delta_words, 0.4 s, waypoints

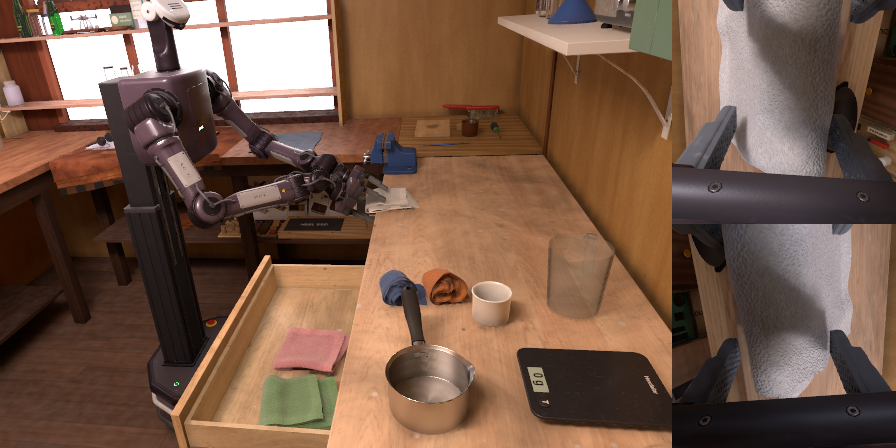R 82 631 1477, 85 52 3, 52 -85 -7, 72. L 96 630 1566, 81 52 -26, -52 85 7, 75. Base. Camera 1514, -3 42 91, 100 7 0

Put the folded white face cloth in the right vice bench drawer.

R left 4 up 7 close 29 L left 5 up 6 tipaway 0 close 31
